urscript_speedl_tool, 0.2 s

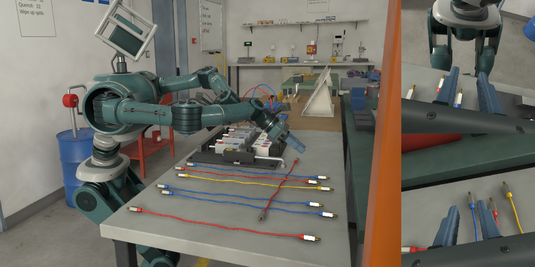R 331 360 1113, 75 61 -25, -31 0 -95, 28. L -58 332 1262, -75 61 26, 34 1 94, 28. Base. Camera 469, -1 26 97, 100 3 0

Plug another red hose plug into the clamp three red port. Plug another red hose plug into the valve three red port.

speedl(in_tool([0.000, 0.000, 0.000, 0.00, 0.00, 0.00]), a=5) # right
rq_move(189) # right
speedl(in_tool([0.000, 0.000, 0.000, 0.00, 0.00, 0.00]), a=5) # left
rq_move(189) # left
set_base([-0.004, -0.130, 0.01])
